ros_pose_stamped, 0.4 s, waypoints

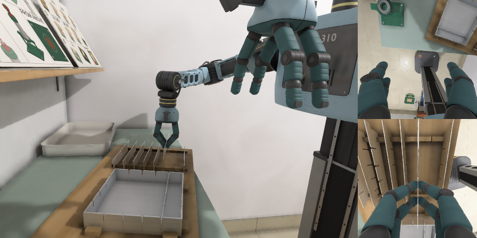R 410 -291 93, 0 0 -100, -96 28 0, 0, tips 19 -4 130, 19 7 131, -19 6 131, -19 -5 131. L 359 168 330, 0 0 -100, 0 -100 0, 112, tips 19 66 131, 19 -66 131, -19 -66 131, -19 66 131. Base. Camera 567 438 354, -26 -94 -22, -97 25 5
right_pose: {position: {x: 0.4098, y: -0.2906, z: 0.0926}, orientation: {x: -0.599, y: 0.801, z: -0.001, w: 0.001}}
right_gripper: {position: 0.0000}
right_thumb: {thumb_x: 0.0186, thumb_y: -0.0042, thumb_z: 0.1302}
right_index: {index_x: 0.0186, index_y: 0.0066, index_z: 0.1305}
right_middle: {middle_x: -0.0186, middle_y: 0.0061, middle_z: 0.1306}
right_ring: {ring_x: -0.0186, ring_y: -0.0047, ring_z: 0.1305}
left_pose: {position: {x: 0.3586, y: 0.1682, z: 0.3297}, orientation: {x: -1.000, y: 0.000, z: 0.001, w: 0.001}}
left_gripper: {position: 0.1117}
left_thumb: {thumb_x: 0.0186, thumb_y: 0.0661, thumb_z: 0.1310}
left_index: {index_x: 0.0186, index_y: -0.0661, index_z: 0.1310}
left_middle: {middle_x: -0.0186, middle_y: -0.0661, middle_z: 0.1310}
left_ring: {ring_x: -0.0186, ring_y: 0.0661, ring_z: 0.1310}
base: {forward: 0.0000, left: 0.0000, turn_left: 0.000}

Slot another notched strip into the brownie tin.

right_pose: {position: {x: 0.4666, y: -0.1373, z: 0.1006}, orientation: {x: -0.599, y: 0.800, z: -0.013, w: -0.017}}
right_gripper: {position: 0.0004}
right_thumb: {thumb_x: 0.0185, thumb_y: 0.0168, thumb_z: 0.1170}
right_index: {index_x: 0.0186, index_y: -0.0236, index_z: 0.1094}
right_middle: {middle_x: -0.0186, middle_y: -0.0251, middle_z: 0.1081}
right_ring: {ring_x: -0.0186, ring_y: 0.0262, ring_z: 0.1083}
left_pose: {position: {x: 0.3592, y: 0.1688, z: 0.3294}, orientation: {x: -1.000, y: 0.000, z: 0.001, w: 0.000}}
base: {forward: -0.0001, left: 0.0000, turn_left: 0.000}
